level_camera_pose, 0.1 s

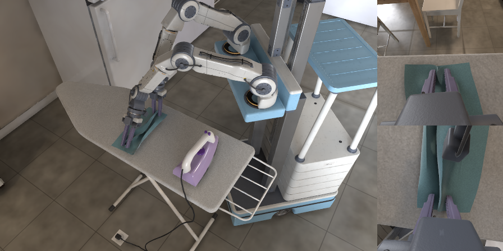R -191 1139 1102, -10 98 -19, -87 1 50, 22. L -322 1139 902, -32 74 -60, -87 2 49, 17. Camera 2035, -2 75 66, 100 3 0
R452785525490598481413501550022 L420785476468574440413502549017

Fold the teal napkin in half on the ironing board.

R452785526490598481413501550031 L418785476468574441413502549025
